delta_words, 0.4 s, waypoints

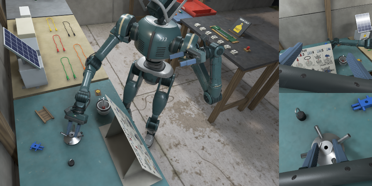R -256 936 597, -20 76 -61, -95 -1 30, 35. L 242 517 772, -93 21 -29, -22 33 92, 110. Base. Camera 983, 8 70 71, 99 -12 0

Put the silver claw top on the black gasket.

R up 23 away 2 ccw 1 close 16 L right 0 B500500500
